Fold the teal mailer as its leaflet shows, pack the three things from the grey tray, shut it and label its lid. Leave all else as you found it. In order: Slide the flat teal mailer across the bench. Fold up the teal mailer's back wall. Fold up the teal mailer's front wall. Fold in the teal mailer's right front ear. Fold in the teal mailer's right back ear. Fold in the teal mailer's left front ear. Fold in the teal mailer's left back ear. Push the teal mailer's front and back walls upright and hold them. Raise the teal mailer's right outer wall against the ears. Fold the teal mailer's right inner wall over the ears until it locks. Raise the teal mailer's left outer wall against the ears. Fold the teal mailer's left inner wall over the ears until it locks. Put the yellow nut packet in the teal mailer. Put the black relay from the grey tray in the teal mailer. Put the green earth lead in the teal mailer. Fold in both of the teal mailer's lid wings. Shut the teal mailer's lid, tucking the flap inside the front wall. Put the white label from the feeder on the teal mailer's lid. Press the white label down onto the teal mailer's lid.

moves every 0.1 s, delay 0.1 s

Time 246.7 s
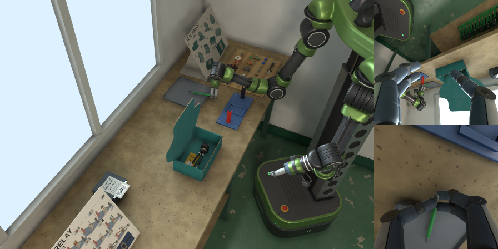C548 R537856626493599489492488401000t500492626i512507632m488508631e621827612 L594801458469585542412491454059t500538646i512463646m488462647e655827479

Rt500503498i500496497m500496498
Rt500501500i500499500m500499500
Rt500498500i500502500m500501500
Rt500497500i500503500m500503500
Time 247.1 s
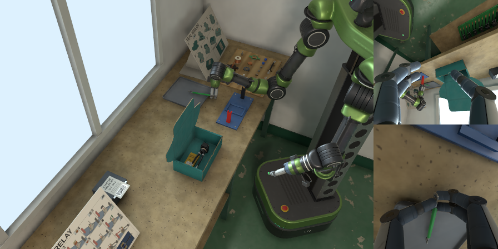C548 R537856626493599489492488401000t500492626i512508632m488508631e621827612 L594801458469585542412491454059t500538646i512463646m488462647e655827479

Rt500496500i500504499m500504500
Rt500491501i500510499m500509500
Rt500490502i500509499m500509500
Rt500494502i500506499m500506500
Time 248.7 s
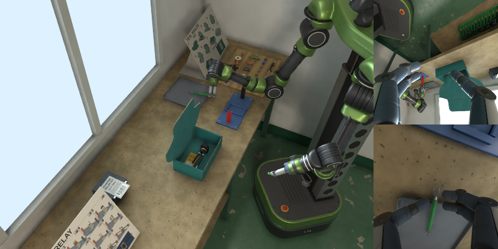C548 R534853627493599489486488402021t500480629i512519631m488519631e616825612 L594801458469585542412491454059t500538646i512463646m488462647e655827479

R462499512500512499500
R478499508
hold
hold
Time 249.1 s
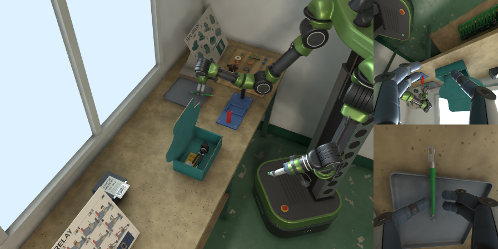C548 R520853631494599490473489404021t500480629i512519631m488519631e602818614 L594801458470585542412491454059t500538646i512463646m488462647e655827479

hold
hold
R500508502500503499500
R499516504499505498500
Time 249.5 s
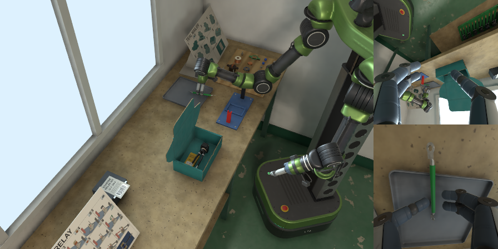C548 R520853631493599490472489405021t500480629i512519631m488519631e602818614 L594801458469585542412491454059t500538646i512463646m488462647e655827479

R500518504499505498500
R500514502
R501510501
R501507500
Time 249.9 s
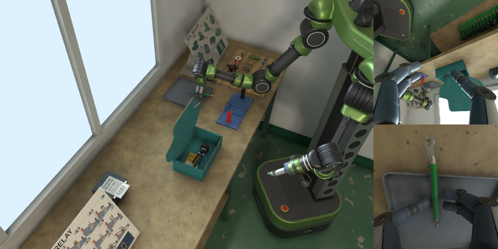C548 R520858632495599490467489406021t500480629i512519631m488519631e601818614 L594801458469585542412491454059t500538646i512463646m488462647e655827479

R501505500
Rt500499501
Rt500499502
hold
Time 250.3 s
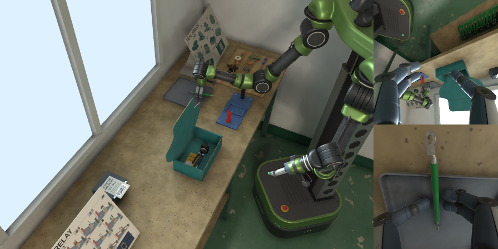C548 R520859633495599490467489406020t500481628i512519631m488519631e601818614 L594801458469585542412491454059t500538646i512463646m488462647e655827480

hold
Rt500503502i500495500m500495500
hold
Rt500503501i500495500m500495500
Rt500503501i500495500m500495500
Rt500503501i500495500m500495500
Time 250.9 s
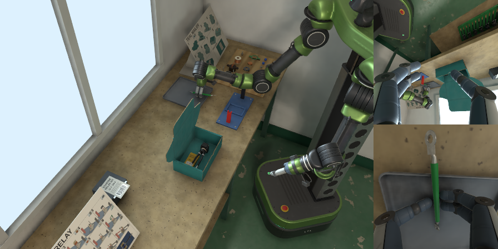C548 R520860633495599490467489406012t500485628i512514631m488514631e601818614 L594801458469585542412491454059t500538646i512463646m488462647e655827480

Rt500503502i500495500m500495500
Rt500498501i500499499m500499499
Rt500501499i500498498m500498498
Rt500504498i500496497m500495497
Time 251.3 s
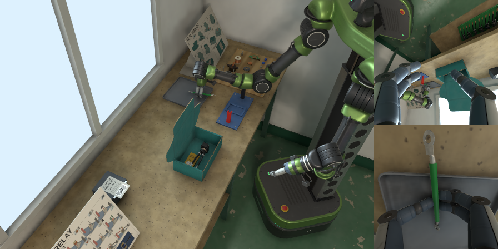C548 R520860632495599490467489406006t500488629i512511631m488511631e601818614 L594801458469585542412491454059t500538646i512463646m488462647e655827479

Rt500506497i500494497m500494497
hold
hold
R501497500t500505498
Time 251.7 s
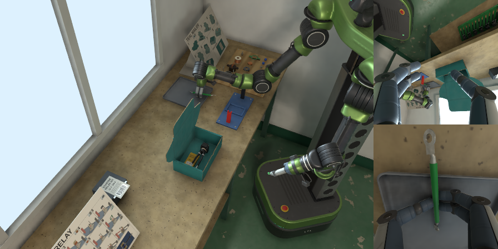C548 R520860632495599490467489406005t500489627i512510630m488510630e601818614 L594801458469585542412491454059t500538646i512463646m488462647e655827479

R501492500
R501488501
R501486501500498501500
R501484501500494501500
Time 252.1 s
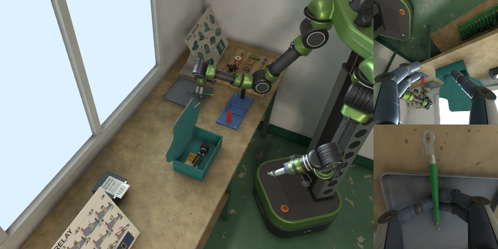C548 R520858632495599490467489406005t500489627i512510630m488510630e601818614 L594801458469585542412491454059t500538646i512463646m488462647e655827479

R501482500500490500500
R501478500500486500500
R501476500500483500500
R501481500500486500500
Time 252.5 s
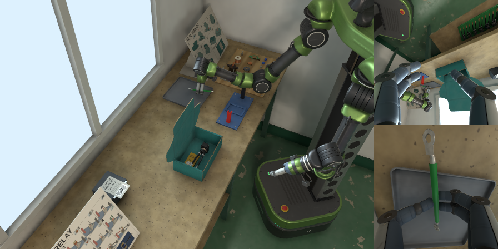C548 R520852633496599489477489403005t500489627i512510630m488510630e601818614 L594801458469585542412491454059t500538646i512463646m488462647e655827479

hold
hold
hold
hold
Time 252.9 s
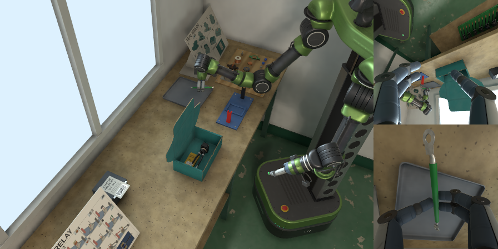C548 R520848632497599489489489401005t500489627i512510630m488510630e601818614 L594801458469585542412491454059t500538646i512463646m488462647e655827479

R507497483503493500500
R513495465506485500500
R518492450508480500500
R519490446509478500500
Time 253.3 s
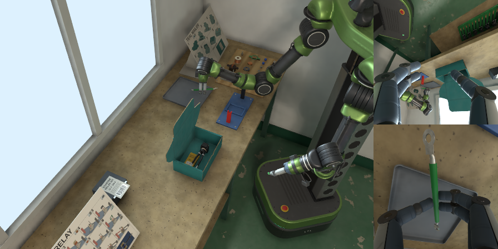C548 R522847626498600493499493400005t500489627i512510630m488510630e603819612 L594801458470585542412491454059t500538646i512463646m488462647e655827479

R520489444509478499500
R521489444508478499500
R520488443507479499500
R519487443507479499500
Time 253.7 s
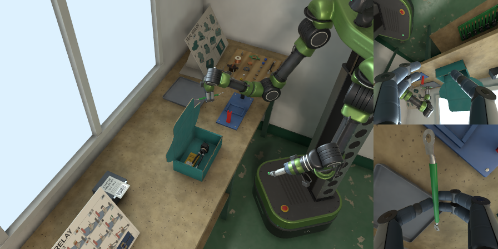C548 R529843606499600503526503403005t500489627i512510630m488510630e610822603 L594801458470585542412491454059t500538646i512463646m488462647e655827479

R517486442507479499500
R515486442506480500500
R510487441505480500500
R505486441505481501500
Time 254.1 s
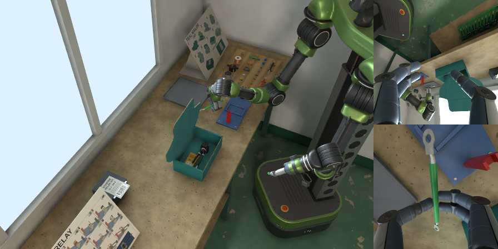C548 R534838586498599512549511413005t500489627i512510630m488510630e614823596 L594801458469585542412491454059t500538646i512463646m488462647e655827479

R498486441504482501500
R492486442503483502500
R486488443502484503500
R482489444501485503500
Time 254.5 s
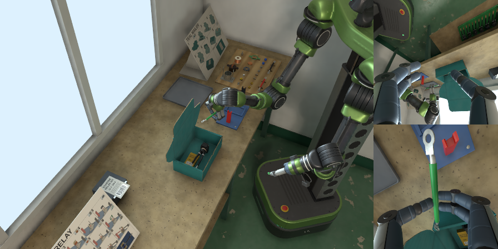C548 R533834565493598516566517427005t500489627i512510630m488510630e613821587 L594801458469585542412491454059t500538646i512463646m488462647e655827479

R479491445501486503500
R477493446500486503500
R476496446500486504500
R474497447499487504500
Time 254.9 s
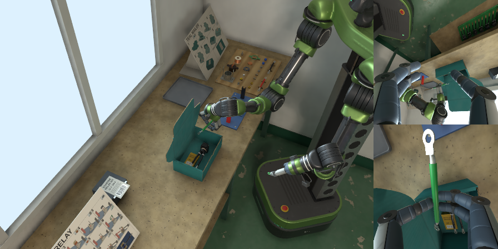C548 R525831546488598517577520440005t500489627i512510630m488510630e608815577 L594801458469585542412491454059t500538646i512463646m488462647e655827479

R474499447499487504500
R473500448499488504500
R473502448499488504500
R474504451499488504500
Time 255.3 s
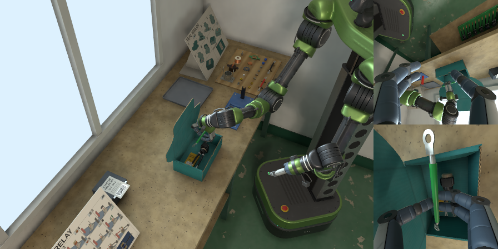C548 R515831526481597514585524452005t500489627i512510630m488510630e602806567 L594801458469585542412491454059t500538646i512463646m488462647e655827479

R479516467499491503500
R486529486
R491539500
R494540506
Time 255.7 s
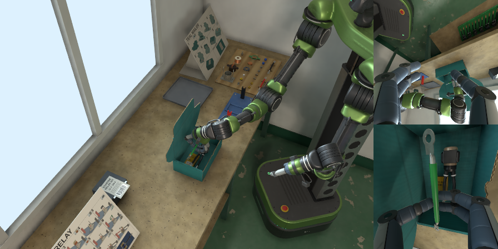C548 R508838515477597512588526461005t500489627i512510630m488510630e598799561 L594801457469585542412491454059t500538646i512463646m488462647e655827480

R496528505
R499514503
hold
R501500502
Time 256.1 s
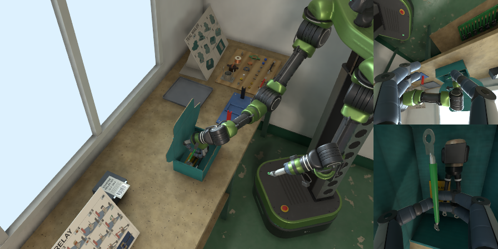C548 R506847516477597512588526461005t500489627i512510630m488510630e598799562 L594801458469585542412491454059t500538646i512463646m488462647e655827480

hold
hold
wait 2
R500498503
hold
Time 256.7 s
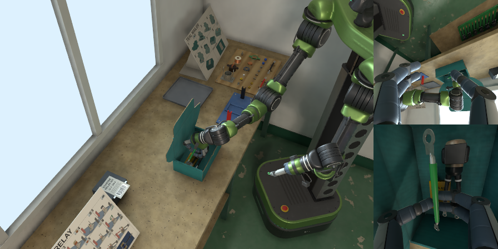C548 R506847516477597512588526461005t500489627i512510630m488510630e598799562 L594801458469585542412491454059t500538646i512463646m488462647e655827480

hold
hold
R501505501
R500511502
R500515502
